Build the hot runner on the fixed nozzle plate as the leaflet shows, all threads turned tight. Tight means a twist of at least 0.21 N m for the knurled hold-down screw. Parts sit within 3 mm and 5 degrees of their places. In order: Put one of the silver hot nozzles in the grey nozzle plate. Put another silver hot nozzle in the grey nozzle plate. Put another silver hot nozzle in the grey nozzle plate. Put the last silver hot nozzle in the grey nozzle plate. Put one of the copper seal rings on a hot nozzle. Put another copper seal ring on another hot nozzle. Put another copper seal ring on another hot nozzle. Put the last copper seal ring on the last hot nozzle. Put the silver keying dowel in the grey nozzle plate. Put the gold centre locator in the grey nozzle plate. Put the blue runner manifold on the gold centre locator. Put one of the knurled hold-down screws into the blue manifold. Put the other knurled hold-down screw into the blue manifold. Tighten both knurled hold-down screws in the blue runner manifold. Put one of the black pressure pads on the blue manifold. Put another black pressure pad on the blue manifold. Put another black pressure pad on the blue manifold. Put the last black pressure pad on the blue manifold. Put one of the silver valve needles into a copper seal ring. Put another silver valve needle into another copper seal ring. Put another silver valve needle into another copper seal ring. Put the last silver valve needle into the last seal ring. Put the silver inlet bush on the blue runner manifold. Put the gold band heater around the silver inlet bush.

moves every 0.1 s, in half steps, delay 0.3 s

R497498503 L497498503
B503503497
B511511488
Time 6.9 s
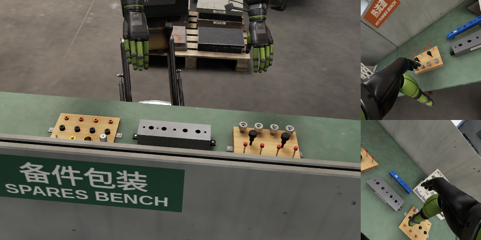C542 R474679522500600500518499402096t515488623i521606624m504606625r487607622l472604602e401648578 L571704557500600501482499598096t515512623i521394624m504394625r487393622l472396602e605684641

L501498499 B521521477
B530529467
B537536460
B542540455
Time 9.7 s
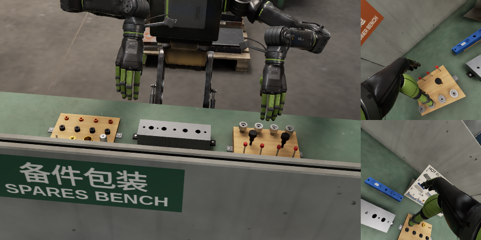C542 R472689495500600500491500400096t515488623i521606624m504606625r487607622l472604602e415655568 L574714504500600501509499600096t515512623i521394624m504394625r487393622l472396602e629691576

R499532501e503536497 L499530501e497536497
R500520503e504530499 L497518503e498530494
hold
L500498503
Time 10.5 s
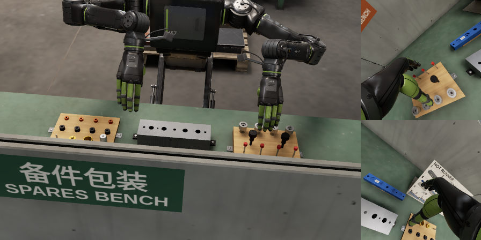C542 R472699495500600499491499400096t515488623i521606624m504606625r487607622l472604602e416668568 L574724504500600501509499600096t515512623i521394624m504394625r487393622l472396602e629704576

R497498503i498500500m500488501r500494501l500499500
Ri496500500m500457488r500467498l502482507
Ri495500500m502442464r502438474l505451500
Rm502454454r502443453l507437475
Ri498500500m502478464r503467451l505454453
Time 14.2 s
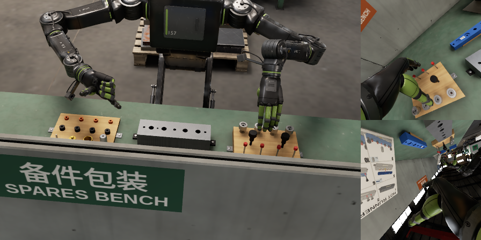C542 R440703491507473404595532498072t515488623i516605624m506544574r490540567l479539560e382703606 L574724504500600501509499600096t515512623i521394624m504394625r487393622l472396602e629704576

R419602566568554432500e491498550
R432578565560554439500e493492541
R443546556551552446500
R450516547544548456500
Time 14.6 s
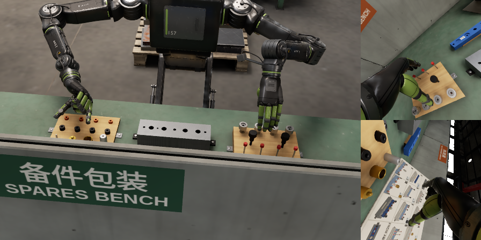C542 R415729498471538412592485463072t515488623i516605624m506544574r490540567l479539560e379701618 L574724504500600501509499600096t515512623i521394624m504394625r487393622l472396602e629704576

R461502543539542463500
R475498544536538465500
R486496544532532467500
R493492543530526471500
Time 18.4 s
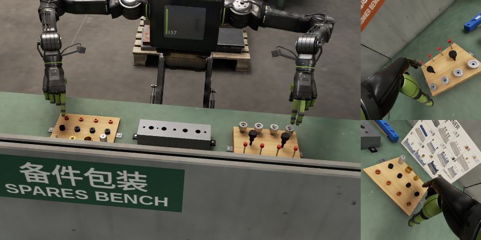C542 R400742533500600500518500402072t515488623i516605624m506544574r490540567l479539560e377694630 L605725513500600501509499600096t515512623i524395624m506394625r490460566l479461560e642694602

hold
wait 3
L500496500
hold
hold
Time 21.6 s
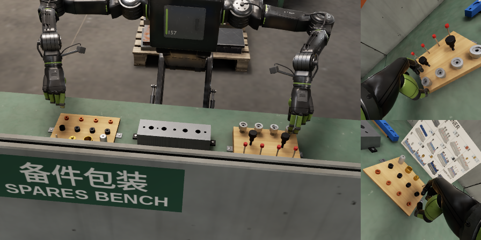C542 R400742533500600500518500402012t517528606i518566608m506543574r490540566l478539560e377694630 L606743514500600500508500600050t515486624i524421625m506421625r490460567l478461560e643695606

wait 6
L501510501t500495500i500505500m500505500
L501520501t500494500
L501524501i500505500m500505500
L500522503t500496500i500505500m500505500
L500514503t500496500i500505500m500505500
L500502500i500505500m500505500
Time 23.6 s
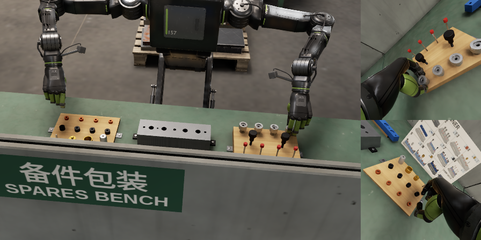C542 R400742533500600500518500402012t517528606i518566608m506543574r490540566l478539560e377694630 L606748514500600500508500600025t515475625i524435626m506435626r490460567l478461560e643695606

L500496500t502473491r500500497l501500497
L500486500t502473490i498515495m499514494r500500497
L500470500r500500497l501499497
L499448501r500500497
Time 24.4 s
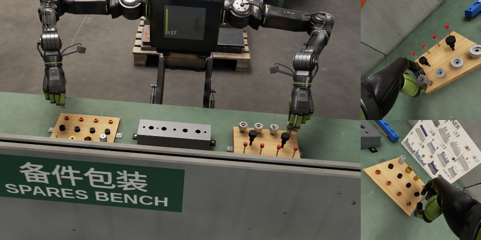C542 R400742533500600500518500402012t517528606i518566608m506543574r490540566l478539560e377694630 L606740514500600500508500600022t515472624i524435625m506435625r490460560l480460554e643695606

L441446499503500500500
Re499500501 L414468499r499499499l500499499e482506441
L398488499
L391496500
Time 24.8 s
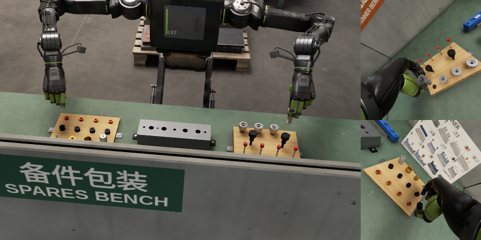C542 R400742533500600500518500402012t517528606i518566608m506543574r490540566l478539560e377694630 L601725514500600500508500600022t515472624i524435625m506435625r491459557l479460552e643694603

L389498502r500499499l500499499
L391498500501502501500
L391498500
L392496502e436502418
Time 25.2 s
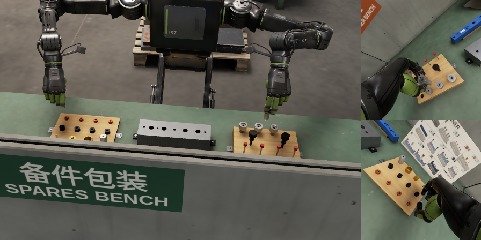C542 R400742533500600500518500402012t517528606i518566608m506543574r490540566l478539560e377694630 L579723514500600501508499600022t515472624i524435625m506435625r490459557l479459551e638696589

L392498502e431500422
L392498502e424498426
R501496501 L394498503501500501500
L395496502
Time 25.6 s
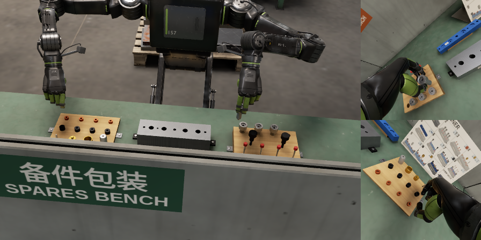C542 R400742533500600500518500402012t517528606i518566608m506543574r490540566l478539560e377694630 L555723514500600501509499600022t515472624i524435625m506435625r490458556l478459551e626699571

L395498502
L394496501
L395496502500500500500e405488459
L395498502e404486467
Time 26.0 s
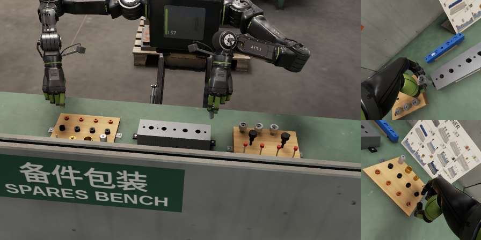C542 R400742533500600500518500402012t517528606i518566608m506543574r490540566l478539560e377694630 L531723514499600502509498600022t515472624i524435625m506435625r490458556l478459551e608699555

Re500502500 L395498502
L395498502e398486481
L396498504501500501500e406468487
L405502501e415470498
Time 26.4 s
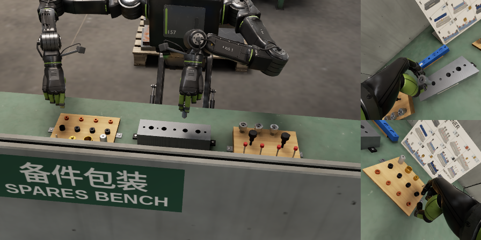C542 R400742533500600500518500402012t517528606i518566608m506543574r490540566l478539560e377694630 L510723514500600502509498600022t515472624i524435625m506435625r490458556l478459551e586697546

L419518502e423494501
L453534501e454514503
L486544502
L503536500
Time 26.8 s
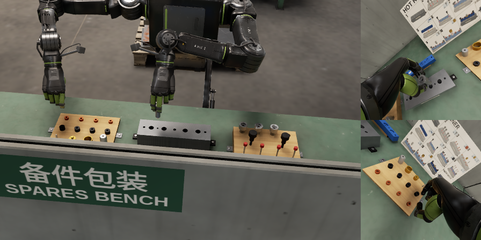C542 R400742533500600500518500402012t517528606i518566608m506543574r490540566l478539560e377694630 L485724514499600504508496600022t515472624i524435625m506435625r490458556l478459551e565692543

L504522502
hold
hold
L501498501
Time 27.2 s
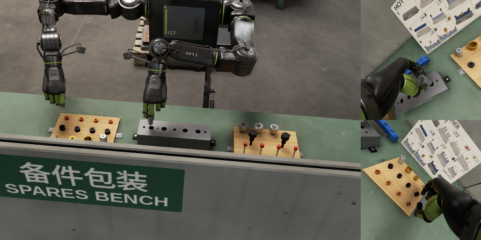C542 R400742533500600500518500402012t517528606i518566608m506543574r490540566l478539560e377694630 L481732513499600503508497600022t515472624i524435625m506435625r490458556l478459551e560696543

hold
hold
hold
L505496503
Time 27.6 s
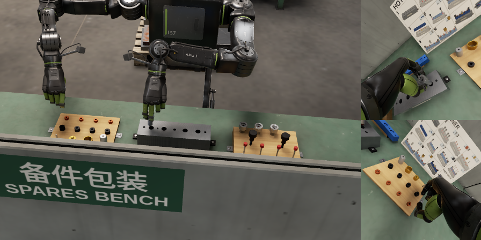C542 R400742533500600500518500402012t517528606i518566608m506543574r490540566l478539560e377694630 L480733514499600503508497600022t515472624i524435625m506435625r490458556l478459551e560696543

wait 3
Lt502474491i497516495r500499500l501502502
hold
Ll501502502
Ll501502502
hold
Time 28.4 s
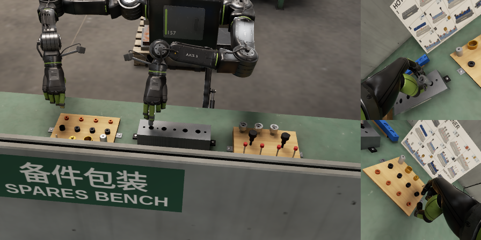C542 R400742533500600500518500402012t517528606i518566608m506543574r490540566l478539560e377694630 L481733514499600503508497600022t515472624i524435625m506435625r490458556l479460551e560697543

Ll501501502
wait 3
L506502500503500500500
L506508498508500501500
L503512495514500501500
L502512493516500500500
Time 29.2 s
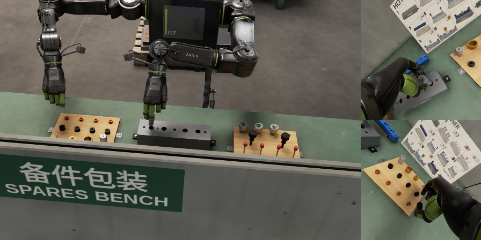C542 R400742533500600500518500402012t517528606i518566608m506543574r490540566l478539560e377694630 L481733514499600503508497600022t515472624i524436625m506436625r490457556l479462554e560697543

L502508496510500499500
L501504499
L501502501
L501502501500500500500
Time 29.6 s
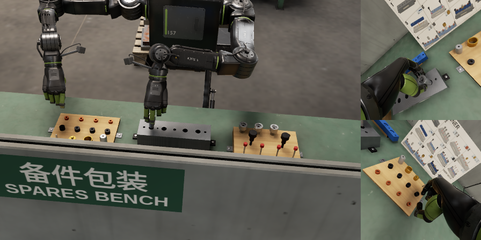C542 R400742533500600500518500402012t517528606i518566608m506543574r490540566l478539560e377694630 L481736513499599513508488599022t515472624i524436625m506436625r490457556l479462554e560698543

L503500500
L503498500497500500500
L504498504490500501500
L504498510486500502500
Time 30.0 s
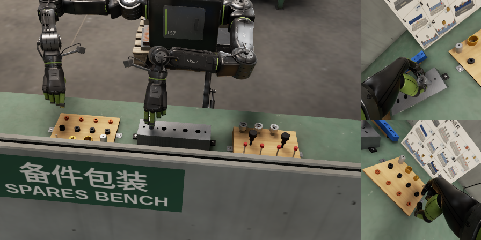C542 R400742533500600500518500402012t517528606i518566608m506543574r490540566l478539560e377694630 L481738512499599514508486599022t515472624i524436625m506436625r490457556l479462554e559699543

L503498513483500502500
L503500513484500500500
L502500509490500501500
hold
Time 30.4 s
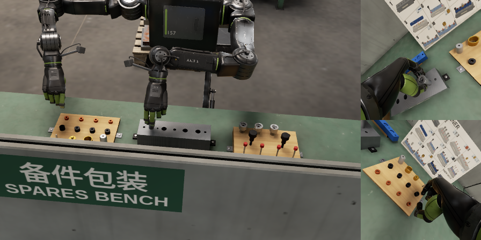C542 R400742533500600500518500402012t517528606i518566608m506543574r490540566l478539560e377694630 L481738513499600508509492599022t515472624i524436625m506436625r490457556l479462554e560699543

hold
L501508501
L501520501e499508501
L503530503e501512501
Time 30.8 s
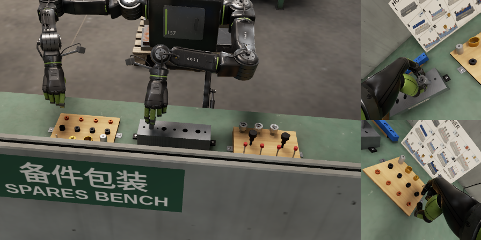C542 R400742533500600500518500402012t517528606i518566608m506543574r490540566l478539560e377694630 L482739514498600500508500600022t515472624i524436625m506436625r490457556l479462554e562700543

L504532502e501514501
L503524503
L501512501
hold
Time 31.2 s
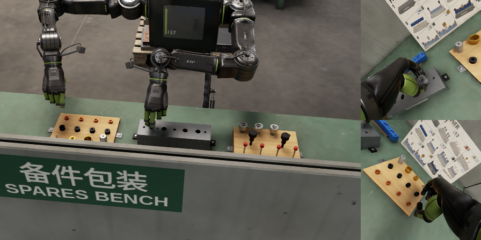C542 R400742533500600500518500402012t517528606i518566608m506543574r490540566l478539560e377694630 L481743514498600501508500600022t515472624i524436625m506436625r490457556l479462554e562702544

hold
hold
L503498503t501486497i499508498m500507498
Lt500499500i500500501m500501500
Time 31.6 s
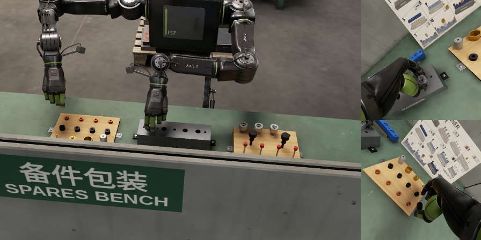C542 R400742533500600500518500402012t517528606i518566608m506543574r490540566l478539560e377694630 L481747514498600500508500600022t515473624i524435625m506435625r490457556l479462554e562704544

Lt500502500i500498500m500498500
Lt500504500i500496500m500496500
Lt500510499i500490499m500490499r500501502l500500501
Lt500513499i500485499m500484499r500502504l500500502
L503498500t500509500i500489500m501489500r500501503l500499504
Li500495500m501495500r500501507
Lr500501505l500499503
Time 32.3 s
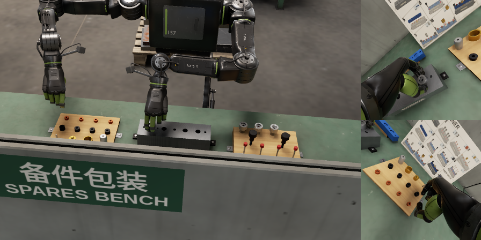C542 R400742533500600500518500402012t517528606i518566608m506543574r490540566l478539560e377694630 L481747514498600501508500600032t515477624i524431626m506431625r490457557l479462554e562704544

Li500501500r500501505
hold
hold
hold
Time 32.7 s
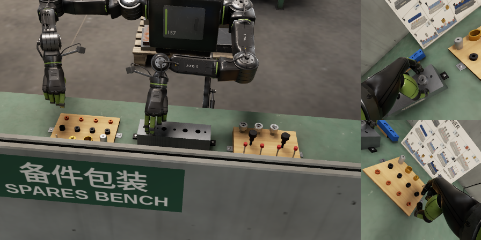C542 R400742533500600500518500402012t517528606i518566608m506543574r490540566l478539560e377694630 L482747514498600501508500600052t515486624i524420625m506420625r490459564l479461558e562704544

hold
L501490501
L501478501
L515464502
L540456502
L569464503
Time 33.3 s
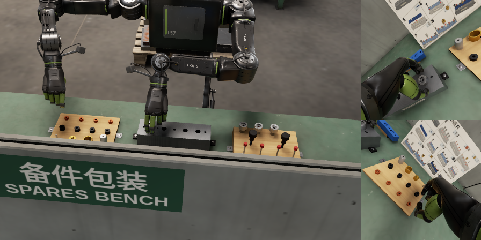C542 R400742533500600500518500402012t517528606i518566608m506543574r490540566l478539560e377694630 L482746514498600501508500600051t515486624i524421625m507420625r490460566l479461559e562704544

L596482503e588494505
L609494502e601496512
L612498503e604498521
L613500504501500499500
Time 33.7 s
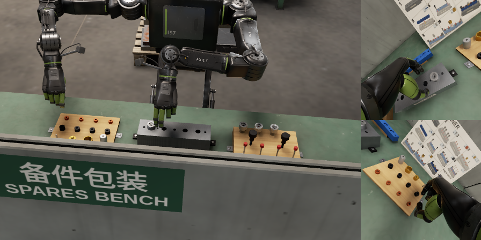C542 R400742533500600500518500402012t517528606i518566608m506543574r490540566l478539560e377694630 L492739514498600500509500600051t515486624i524421625m507420625r490460566l479461559e570701543

L612496503
L612498503
L612498503
L612498503e593490562
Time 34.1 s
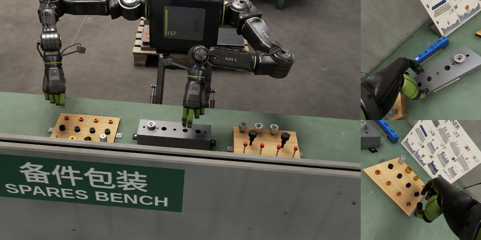C542 R400742533500600500518500402012t517528606i518566608m506543574r490540566l478539560e377695630 L517738514498600500508500600051t515486624i524421625m507420625r490460566l479461559e593700548

L612500503
L612498503500500497500
L612498503
L613498501
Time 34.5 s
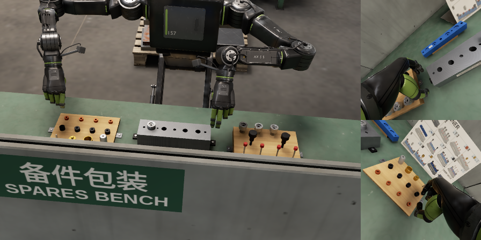C542 R400742533500600500518500402012t517528606i518566608m506543574r490540566l478539560e377695630 L541738515498600500509500600051t515486624i524421625m507420625r490460566l479461559e615700560

L613500504
L613498504
L613496501
L600502502
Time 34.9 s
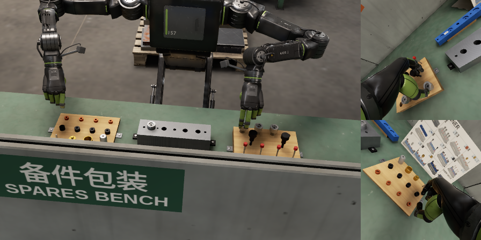C542 R400742533500600500518500402012t517528606i518566608m506543574r490540566l478539560e377695630 L565739515500600500509500600051t515486624i524421625m507420625r490460566l479461559e631699578

L576512502
L549518502499500499500
L521518500
L503514500
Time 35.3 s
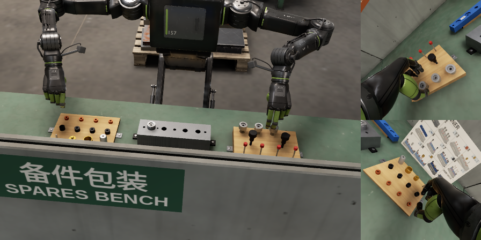C542 R400741533500600500518500402012t517528606i518566608m506543574r490540566l478539560e377695630 L588739516500600500509500600051t515486624i524421625m507420625r490460566l479461559e641696596

hold
hold
hold
hold
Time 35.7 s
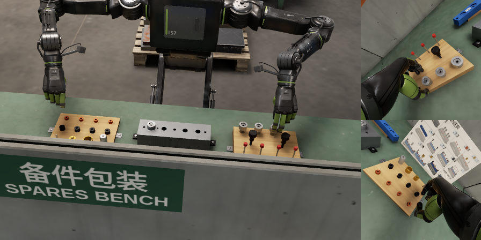C542 R400742533500600500518500402012t517528606i518566608m506543574r490540566l478539560e377695630 L592743516500600500509500600051t515486624i524421625m507420625r490460566l479461559e642696600

hold
hold
L497500500
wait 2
L501498501
hold
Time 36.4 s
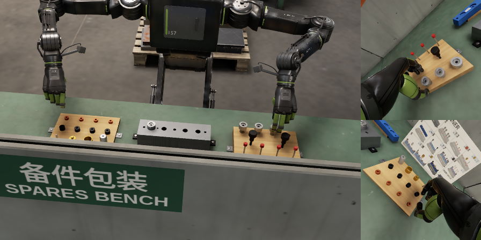C542 R400741533500600500518500402012t517528606i518566608m506543574r490540566l478539560e377695630 L592743516500600500509500600051t515486624i524421625m507420625r490460566l479461559e642696600

L501504501t500495500i500505500m500504500
L501514501
L501520501i500505500m500504501
L500522500t500496500i500505500m500504501
L500518500t500496500i500505500m500505500
Lt500496500i500505500m500506500
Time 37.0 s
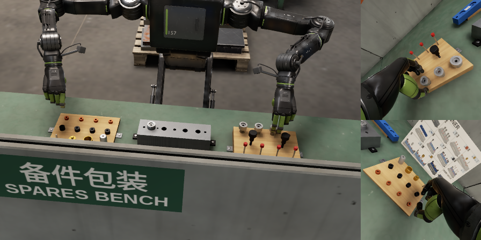C542 R400742533500600500518500402012t517528606i518566608m506543574r490540566l478539560e377695630 L592745516500600500509500600043t515482624i524425625m507423625r490460566l479461559e642696600

L501500501500498500500t500496500i500505500m500506500
Lt500496500i500505500m500505500
Lt500496500i500505500m500506500
Lt500495500i500506500m500506500
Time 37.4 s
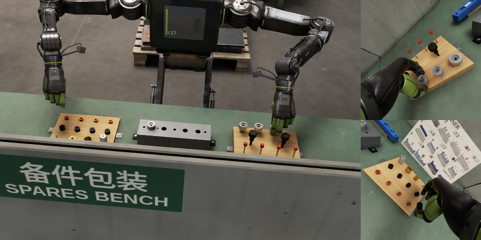C542 R400742533500600500518500402012t517528606i518566608m506543574r490540566l478539560e377695630 L592748515500600500509500600034t515478624i524430625m506429625r490460566l479461559e642697600

Lt500495500i500501500m500506500
Lt501494499i499503499m500503499
Lt502483495i498508497m499507496r500500498l500499498
Lt503473491i498513496m499512494r500500497l501500497
Lt503472490i498514496m499513494
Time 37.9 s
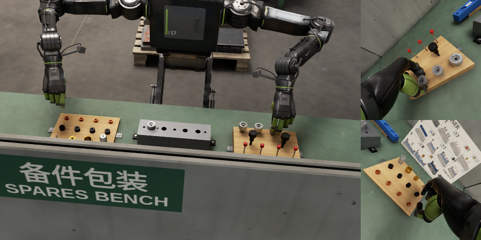C542 R400742533500600500518500402012t517528606i518566608m506543574r490540566l478539560e377695630 L592748515500600500508500600025t515475625i524435626m507435626r490460566l479461559e642697600

Lt502472490i498516495m500515494r500500497l501499498
Lr500500497l500500498
L500492500l500500498
L500480500r500500497l500500498
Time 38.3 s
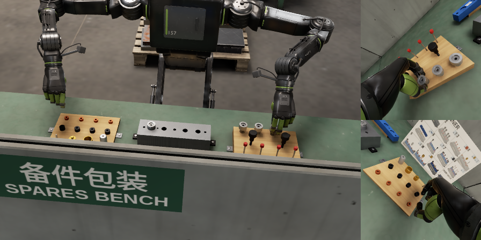C542 R400742533500600500518500402012t517528606i518566608m506543574r490540566l478539560e377695630 L592748516500600500508500600022t515472624i524436625m506435625r490460563l479461557e642697600

L500460500
L500440503i497514495r500499497l500499498
L499426501
L499422501e501484492
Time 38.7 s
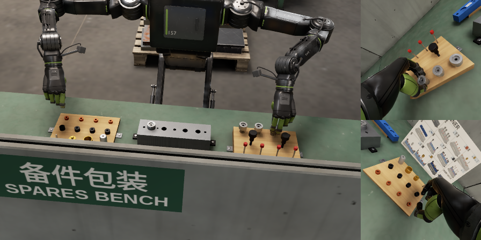C542 R400742533500600500518500402012t517528606i518566608m506543574r490540566l478539560e377695630 L592747515500600500508500600022t514473624i524437625m507435625r491460560l479461554e642697600

L484426500t504472490r499499499l500499498e496484480
L459434499
L429454498
L407478497r500499499
